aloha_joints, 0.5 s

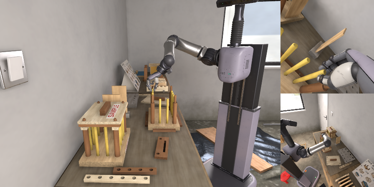R joints 130 49 40 109 69 68 -79, 534 -242 189, 1 -1 -100, 77 -64 1, 6, tips 12 28 104, 21 47 106, 5 45 105, -8 34 53. Torso joints 806. Base. Camera 1243 582 483, -57 -77 -28, -80 60 -2
[2.276, 0.852, 0.695, 1.897, 1.205, 1.190, -1.384, 0.07, 0.012, 0.028, 0.104, 0.021, 0.047, 0.106, 0.005, 0.045, 0.105, -0.008, 0.034, 0.053, 0.806, 0.000, 0.000, 0.000]

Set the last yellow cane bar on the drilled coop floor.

[2.249, 0.847, 0.684, 1.898, 1.176, 1.172, -1.355, 0.00, 0.013, 0.031, 0.104, 0.020, 0.043, 0.105, 0.005, 0.045, 0.104, -0.008, 0.034, 0.054, 0.806, 0.000, 0.000, 0.000]
